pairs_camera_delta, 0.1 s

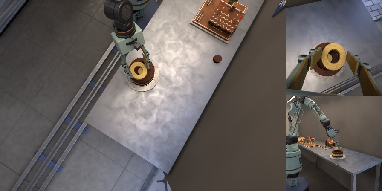R -25 -141 979, 20 54 82, -87 49 -11, 89. Base. Camera 1110, 1 -17 -99

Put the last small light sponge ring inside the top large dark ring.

position x=+16 y=-13 z=+13 rotation rx=+0.9 ry=+0.5 rz=-0.6 grip=-1 | base forward=+0 left=+0 turn_left=+0.0
